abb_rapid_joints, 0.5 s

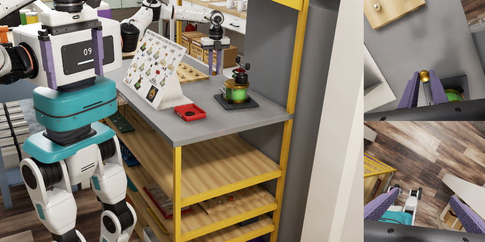R joints 130 42 -89 94 -56 115 -121, 385 -214 390, 0 0 -100, 0 -100 0, 128. L joints 72 123 -85 76 -78 82 -83, 96 744 106, -1 0 -100, 60 80 0, 24. Torso joints 389. Base. Camera 1231 -768 727, -60 68 -43, 75 67 1
T_ROB_R: MoveAbsJ [130.4,42.4,-88.5,93.5,-56.1,115.2,-120.7], vmax, fine, tool0;
T_ROB_R: g_MoveTo 128.0;
T_ROB_L: MoveAbsJ [71.5,122.7,-85.2,76.4,-78.2,81.9,-83.4], vmax, fine, tool0;
T_ROB_L: g_MoveTo 23.7;
Set_torso [389.5];
Set_base [0.0,0.0,0.0];

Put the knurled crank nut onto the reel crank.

T_ROB_R: MoveAbsJ [130.3,42.5,-88.6,93.8,-56.1,115.0,-120.6], vmax, fine, tool0;
T_ROB_L: MoveAbsJ [63.5,121.2,-70.9,83.5,-76.0,87.9,-10.3], vmax, fine, tool0;
T_ROB_L: g_MoveTo 0.0;
Set_torso [390.6];
